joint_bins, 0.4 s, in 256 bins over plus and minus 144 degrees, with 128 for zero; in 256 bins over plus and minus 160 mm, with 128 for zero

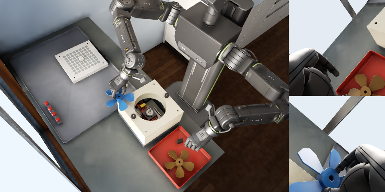R joints 116 25 -113 99 74 -70 86, 575 -63 188, 0 -1 -100, 99 -13 0, 17, tips 13 19 104, 12 59 105, 5 38 53, -8 36 47, -18 35 43. L joints 131 77 -122 113 88 -59 22, 503 329 207, 0 0 -100, -97 25 0, 24, tips 12 -14 104, 12 -65 105, 6 -37 62, -8 -34 55, -18 -33 50. Torso joints 625. Base. Camera 920 417 1138, -39 -36 -85, -73 68 5

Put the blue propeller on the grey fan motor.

134 117 126 131 133 129 139 6 128 128 128 128 128 128 128 128 128 128 128 128 128 128 128 128 128 128 128 128 128 128 78 128 128 128 128 128 128 128 128 128 128 128 128 128 128 128 128 128 128 128
